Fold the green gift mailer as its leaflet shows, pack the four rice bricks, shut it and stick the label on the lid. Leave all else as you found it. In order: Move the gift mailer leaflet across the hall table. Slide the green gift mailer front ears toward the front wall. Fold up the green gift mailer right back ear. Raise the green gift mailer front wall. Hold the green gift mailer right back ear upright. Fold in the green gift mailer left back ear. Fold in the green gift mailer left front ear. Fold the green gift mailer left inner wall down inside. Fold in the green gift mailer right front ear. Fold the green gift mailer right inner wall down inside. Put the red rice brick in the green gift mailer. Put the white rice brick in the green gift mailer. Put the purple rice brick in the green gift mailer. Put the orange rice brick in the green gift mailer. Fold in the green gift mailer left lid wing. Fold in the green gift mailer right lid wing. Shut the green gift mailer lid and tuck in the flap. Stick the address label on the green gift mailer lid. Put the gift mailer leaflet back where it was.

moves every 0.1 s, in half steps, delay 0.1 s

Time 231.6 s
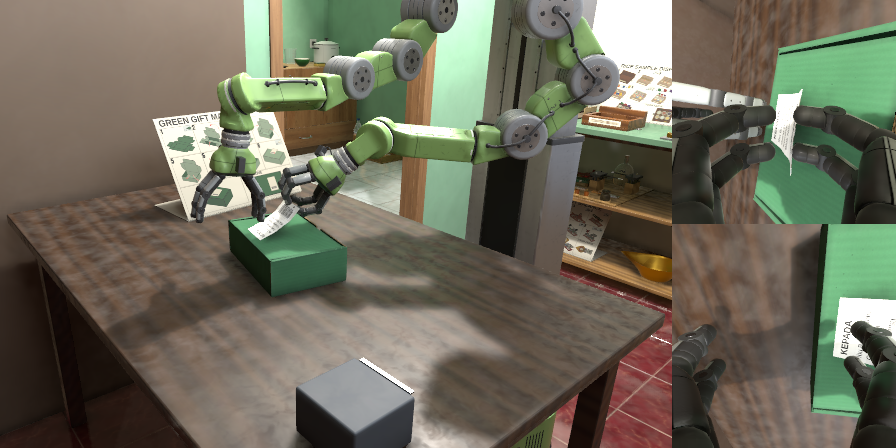C521 R443600533487599493587514546120t518432647i518567647m482567647r482433647e508533589 L473599550421562500555570546013t519515630i518486630m482485631r482515631e600557549

R513514507 L512524505507500489500
R508510505 L508514503
L504504502
hold
R504498502
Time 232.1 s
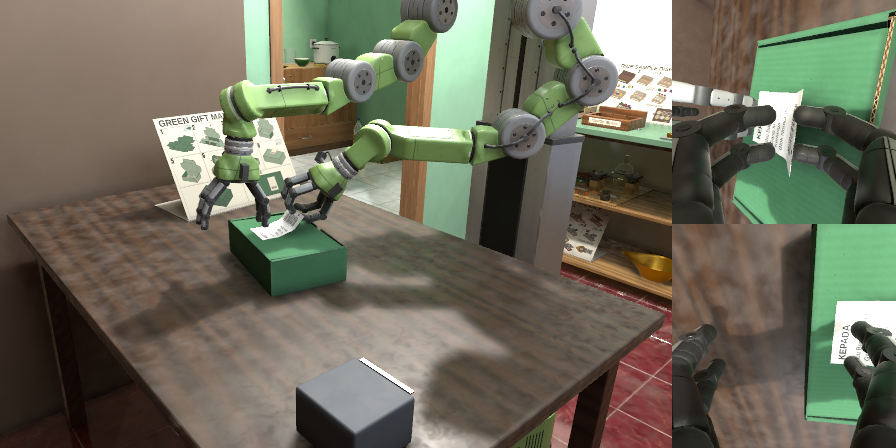C521 R445603534489599494588512546120t518432647i518567647m482567647r482433647e508534589 L475604551426567503560564549013t519515630i518486630m482485631r482515630e599556549

hold
R502500502 Lr500500501
R502514502
R504528504
R504534504
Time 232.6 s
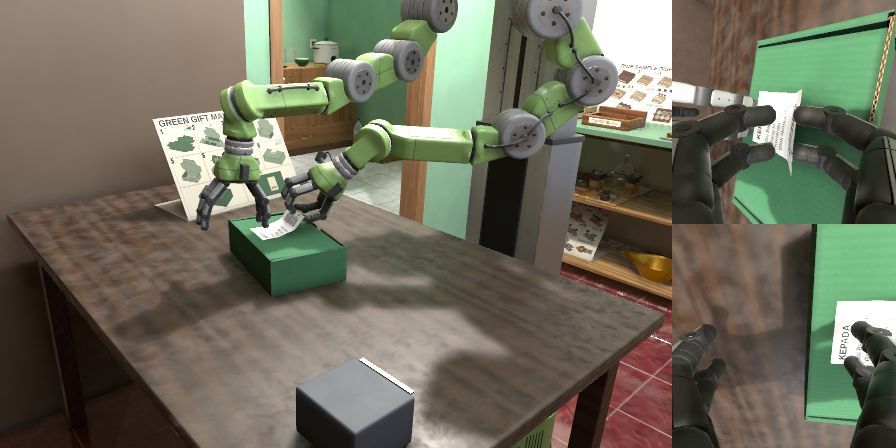C521 R445604534489599494588512546120t518432647i518567647m482567647r482433647e508534589 L475604551426567503560564549013t519515630i518486630m482485631r482515631e599556549

R502526502
R502516500
R506510503t500501499m500499500
R508500505500500500500
R510492505502500498500i500499500m500499500
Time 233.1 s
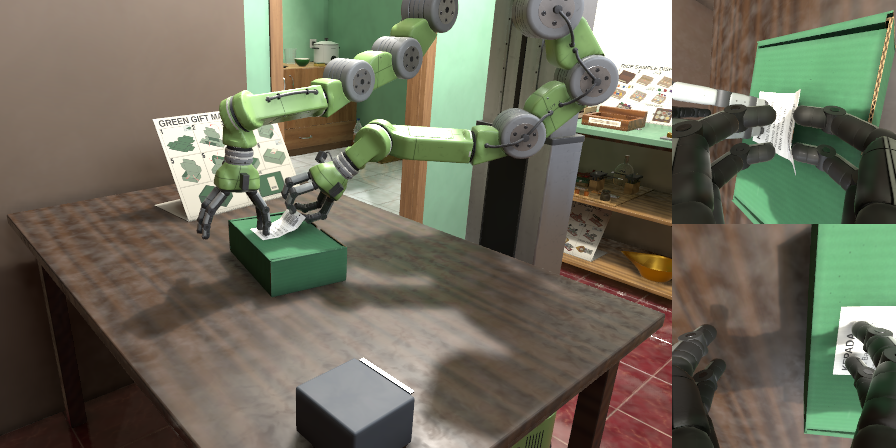C521 R445609534490599495588511547120t518432647i518568647m482568647r482433647e507534588 L475604551426567503560564548013t519515630i518486630m482485631r482515631e599556549

R517490510503500494500
R529498515505500490500
R527512515505500492500m500501500 Lr500500499
R515518508503500494500i500501500
R506518505
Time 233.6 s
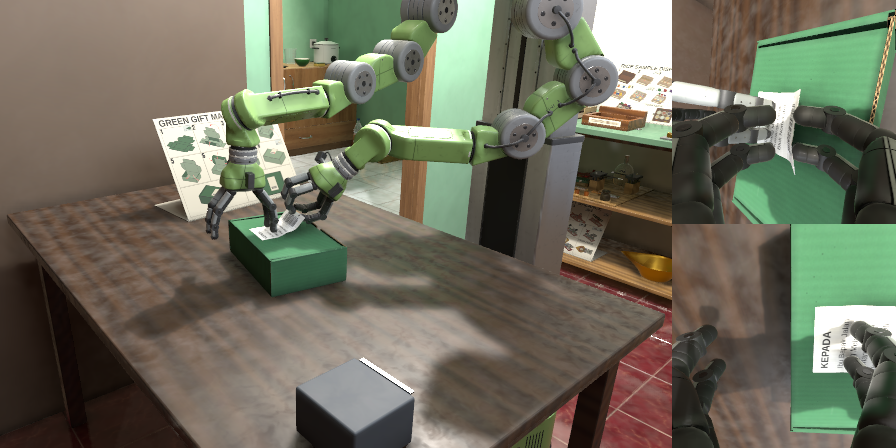C521 R449609536495600498588505547118t518433646i518567647m482567647r482433647e509535589 L475604551426567503560564549013t519515630i518486630m482485631r482515631e599556549

R504518502
R504516502
R506514505m500499500 Lr500498498
hold
Ri500499501 Lr500497498
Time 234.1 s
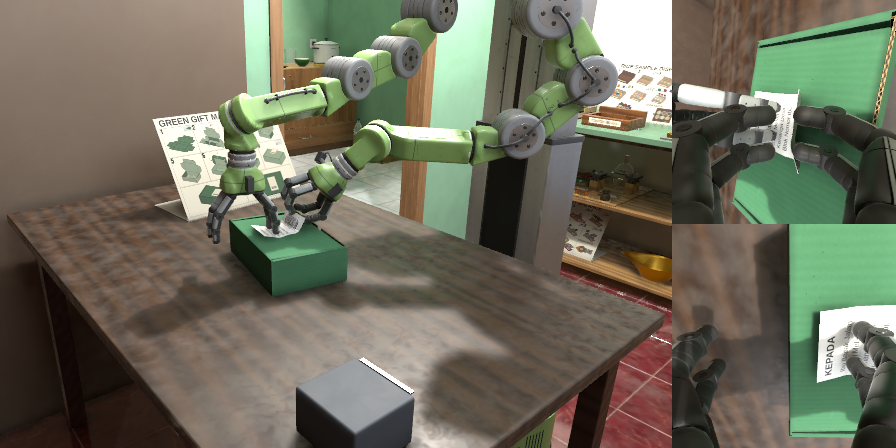C521 R450611536498600499588502547119t518433646i518568646m482569646r482433647e507533588 L475604551426567503560564549013t519515630i518486630m482485631r482516632e599557549

Rm500498501
Ri500499501
Rm500497501 Lr500497498
hold
L508498505r500497497
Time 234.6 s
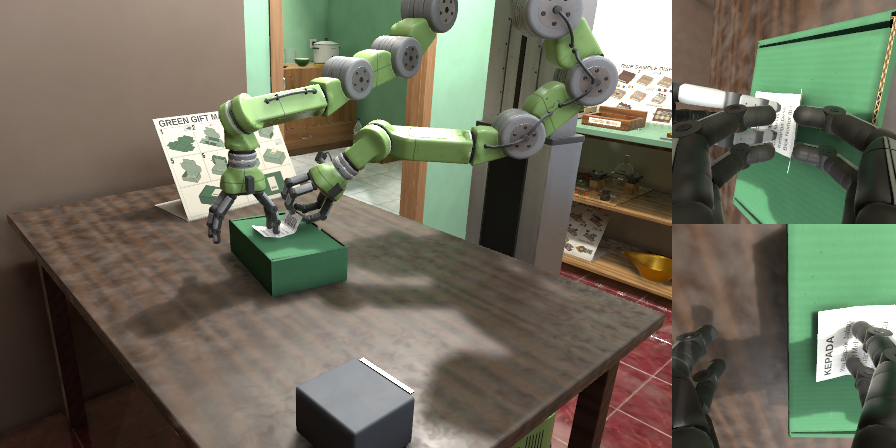C521 R450611536498600499588502547119t518433646i518568647m482569646r482433647e507533588 L475604551426567503560564549013t519515630i518486630m482485631r482515631e599557549

Rm500497501 L513498507
L517498510
Rm500496501 L517496510
L519496510
L517500510500500498500r500500501
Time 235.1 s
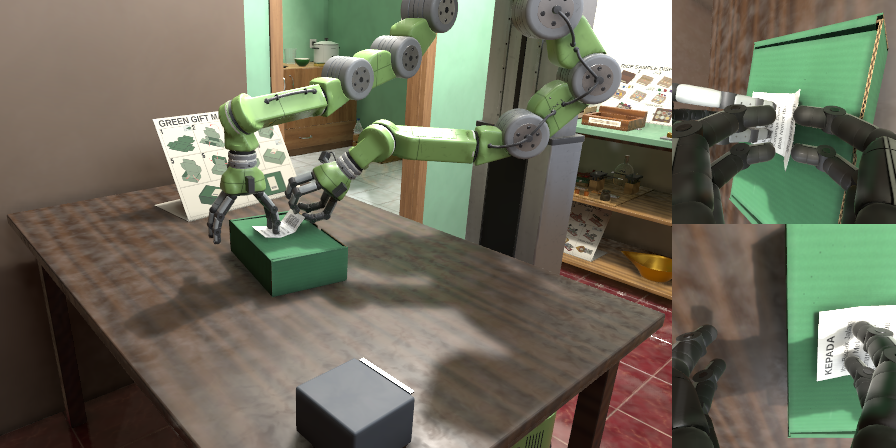C521 R450611536498600499588502547120t518433646i518569647m482568646r482433647e507533588 L478604552426567503560564549013t519515630i518486630m482485631r482513629e601556549

Ri500498500 L510500505r500502502
hold
L502500500
Ri500497501
R500508502 L504498500t500503500i500497500m500497500r500503500
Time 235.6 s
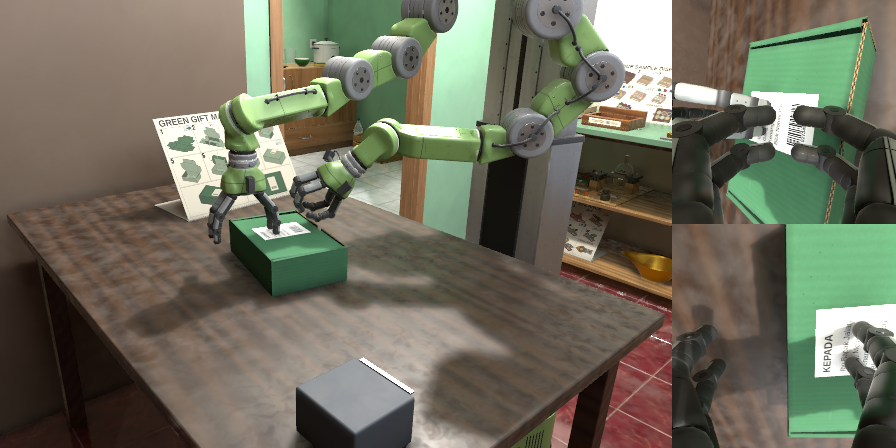C521 R450611536498600499588502547119t518433646i518568646m482568646r482433647e507533588 L480604553426568503560563549013t519514630i518486630m482485631r482514630e603556549

R500492500497500510500 L517484488t500509500i500491500m500492500r500509500
R496476500495500514500m500497502 L533468471t500514501i500486500m500487500r500514500
R485476492495500512500 L542458458498504500500t500516502i500483503m500483503r500517503
R475488487i500501500m500501500 L546456446494510495500t500515508i500482511m500481511r500518511
R479508490498500504500m500502499 L538464421487526489500t500518515i500485514m500485514r500514514
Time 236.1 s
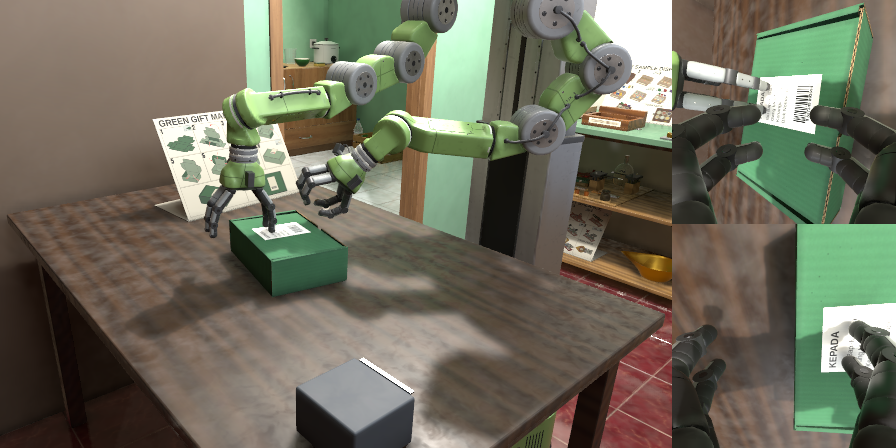C521 R448608535493600496588508547117t518433646i518566647m482565648r482433647e509536590 L487598547427568504561564547043t519530632i518471632m482471632r482529632e609554549

R488522495498500504500 L528476400482540482500m500490511r500509511
R498520500498500504500 L520484383476554478500i500492506m500492506r500508506
R502514502i500499500 L517488375470562475500i500495503r500505503
L517488369468566475500m500497501
R504512502i500497501 L523490368471564473500
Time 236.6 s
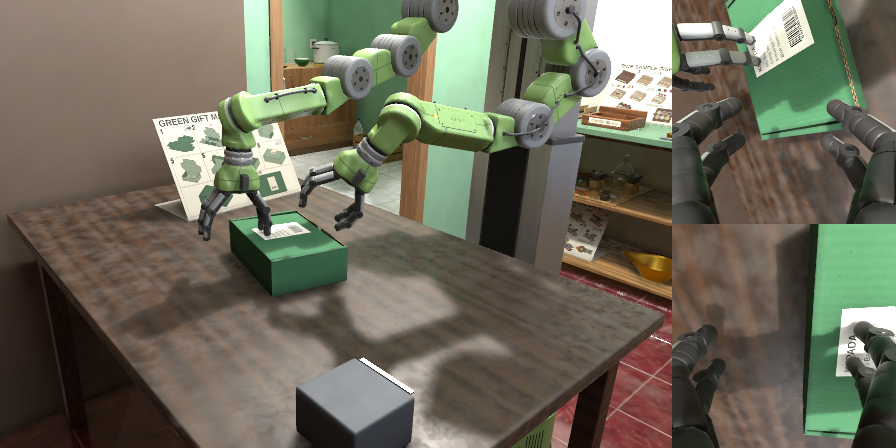C521 R445609534492600495588510547120t518433646i518569646m482569646r482433647e506532588 L494593520444581517582557505075t519545647i518454646m482454646r482546646e600551546

R510496505498502504500m500498501 L535490371473560473500
R519482512497502506500m500497501 L549490376472556475500
R546482525 L562490384474550477500
R567490535m500499500 L573488391476546479500
R559510532i500501500m500501500 L578488405480538484500
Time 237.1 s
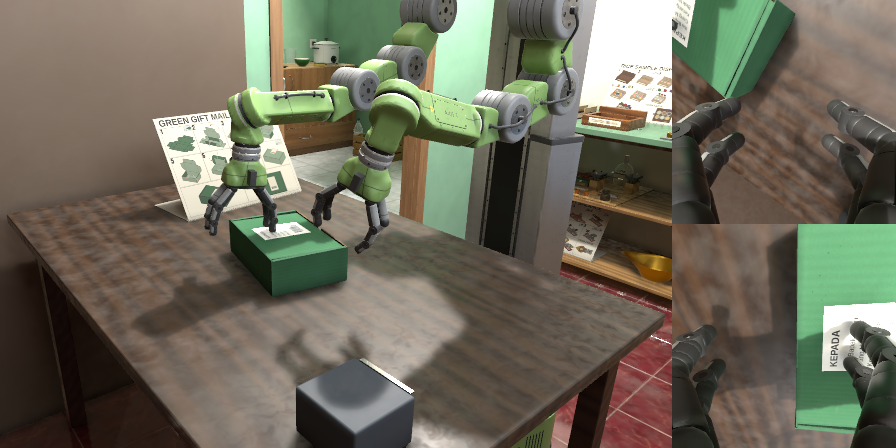C521 R451607537490599495588512546118t518433646i518566647m482566647r482433647e512539592 L506592489471594519581535452076t519546646i518454646m482454646r482546647e583544530

R528520517 L574490419483530486500
R507522507 L571496429487524487500
R502514502 L569498435489522489500
R504514504500500500500 L581498434489522489500
R506510505 L597494431487522489500
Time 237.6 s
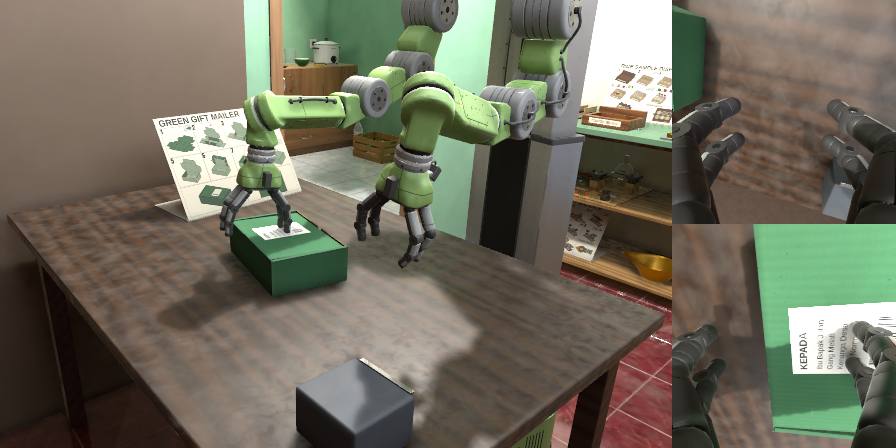C521 R456609539490599495588511546120t518433646i518569646m482568646r482433647e518545596 L527590467485598513568519429076t519546646i518454646m482454646r482546647e583541520

R509496507i500498500 L609494433487520489500
R515482510m500499500 L615494435489520491500
R528480517 L618494442491518491500
R542490524e519510514 L622496448493516493500e532516485
R536512522i500501500e528524521 L625498454493512493500e517512492
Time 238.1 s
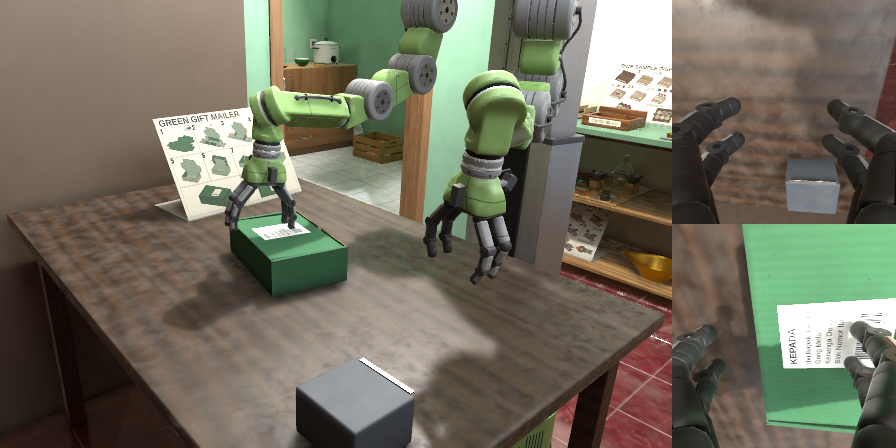C521 R460607541489599495588512546118t518433646i518567647m482567647r482433647e521547598 L553590452493600507556509418076t519546646i518454646m482454646r482546647e589542517

R519524512e511516509 L627496458493510493500e533514489
R506524505 L626498462494510495500
L626498462494510495500
R502510502 L622500464494508495500
R504506504m500499501 L618498468495508493500
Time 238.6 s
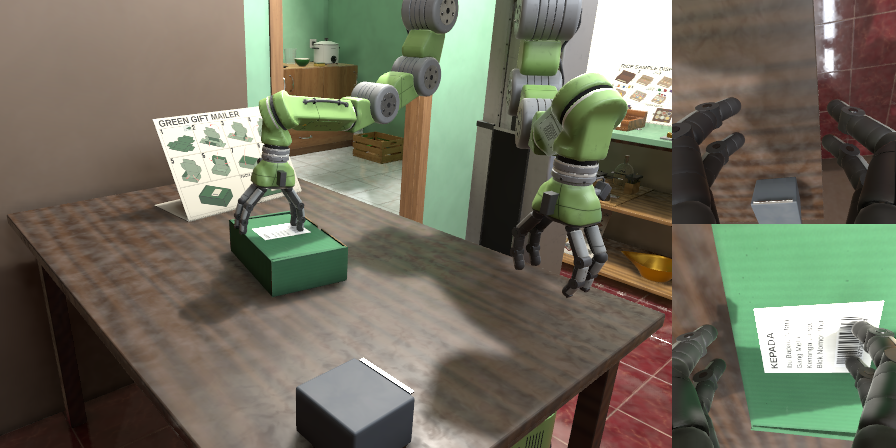C521 R463610543490599495588511546120t518433646i518569646m482568646r482433647e524549601 L586589442497600502549504413076t519546646i518454646m482454646r482546647e599545514

R504488504i500498501 L601498474
R502466504m500499501 L576496480496504496500
R491442509 L543498490
R482432518
R469432531i500501500
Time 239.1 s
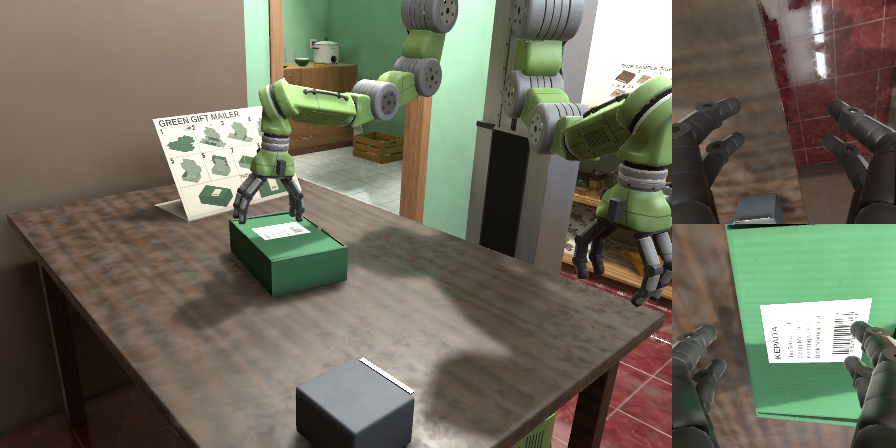C521 R462600545489599494588512546118t518433646i518567647m482567647r482433647e524546602 L605590436500600500545501411076t519546646i518454646m482454646r482546647e605547510

R460438538
R460448538 L500498502
R469458531
R484476519
hold
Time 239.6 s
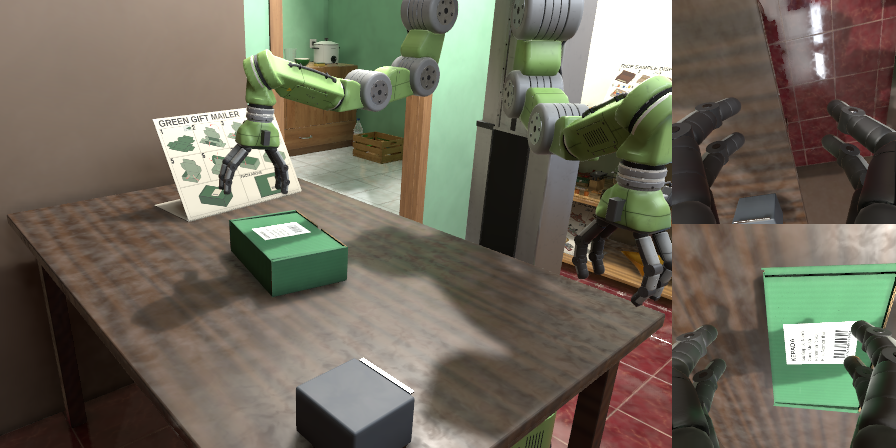C521 R453588552489599494588512546119t518433646i518568647m482567647r482433647e519541604 L605589436500600500545500411076t519546646i518454646m482454646r482546647e605547510

hold
R500498502
hold
hold
L500496504
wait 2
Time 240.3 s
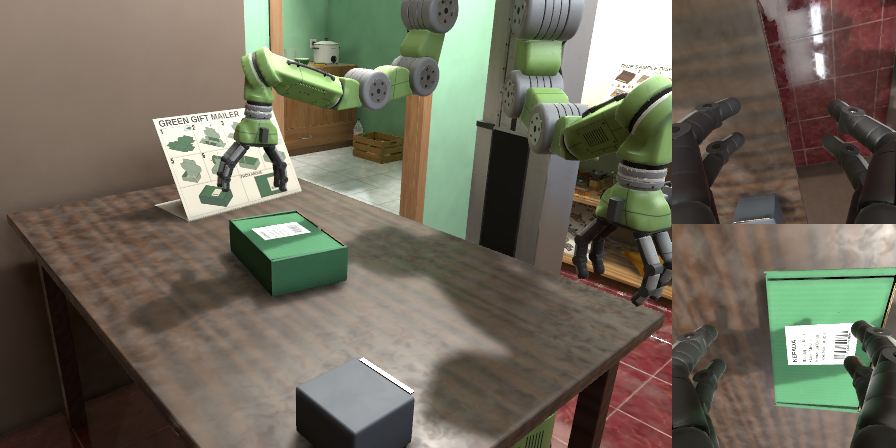C521 R453588552489599495588512546119t518433646i518568647m482567647r482433647e519541603 L605589436500600500545500411076t519546646i518454646m482454646r482546647e605547510

hold
R486486523492512495500t500506501i500495500m500496500r500505500
R469470547483528488500t500512501i500490500m500490500r500510500
R450454575476542483500t500512500i500489499m500489499r500511499
R442446593470552479500i500489499m500490499r500511499e460472556
R435440602466558477500t500504500i500489500m500489500r500511500e453470564
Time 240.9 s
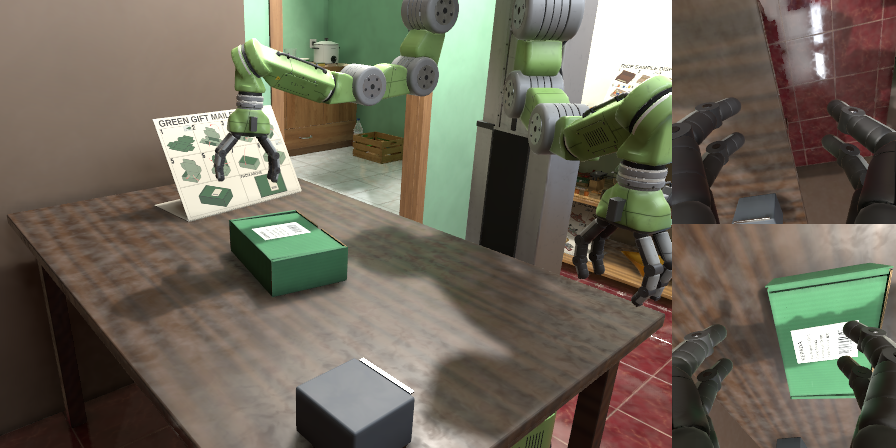C521 R446582562495599484596509525097t518445647i518557647m482557647r482443647e513537612 L605589436500600500545500411076t519546646i518454646m482454646r482546647e605546511

R433436604464562474500t500503500i500487499m500488499r500512498
R433436604464562474500t500505500i500487495m500487496r500513494 L502498502
R435438604464562474500t500507500i500488491m500488491r500513490
R437438604464562476500t500508499i500488485m500487485r500512486
R437438604464562476500t500509495i500496493m500496493r500504493
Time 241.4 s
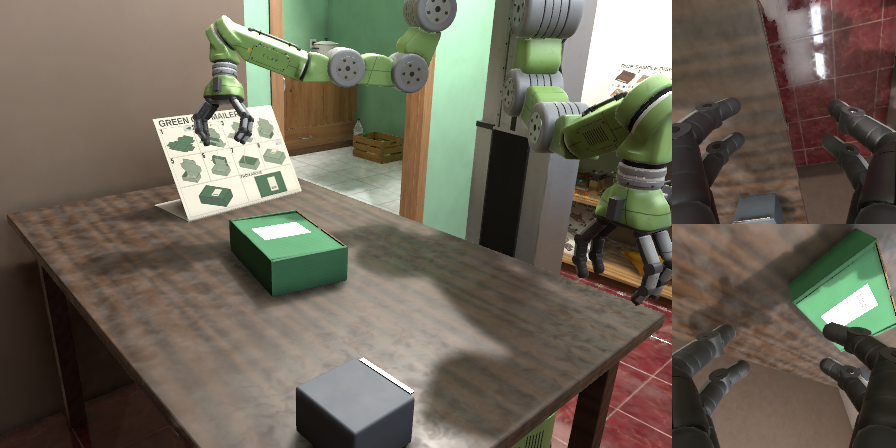C521 R431568584500591458597489477073t518451647i518540642m482540643r482461641e504528626 L605589436500600500545500411076t519546646i518454646m482454646r482546647e605546511

R438438600466560477500t500509492i500496493m500497493r500503494
R440442595468556477500t500509489m500498497
R450450579472548481500t500505493e477482552 Le498498500
R464462561479538488500t500503495i500499499e484496541
R482480534489522493500t500503496
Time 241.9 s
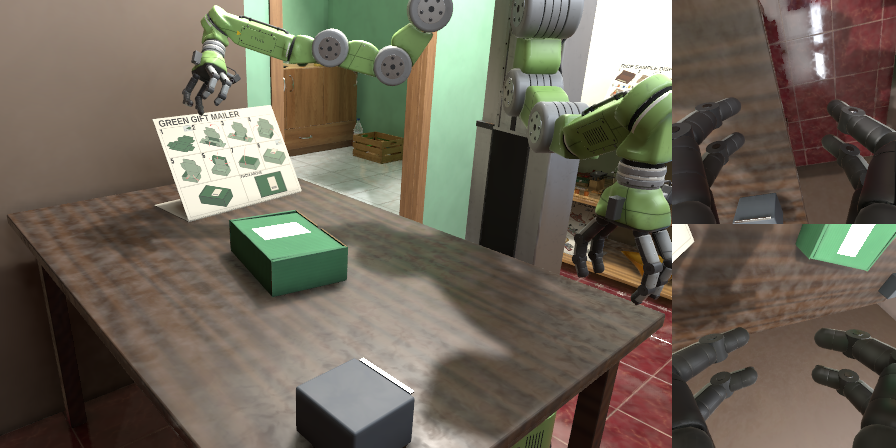C521 R414552608491576435569458441051t518465636i518532631m482532631r482468631e496519642 L605589436500600500545500411076t519546646i518454646m482454646r482546647e605546511

R495490512i500499499r500501499
Rt500504501i500493498m500493498r500507498
Rt500499501i500500499m500500499r500500499
Rt500501499i500499500m500499499r500501500
Rt500500497i500503501m500504501r500497501
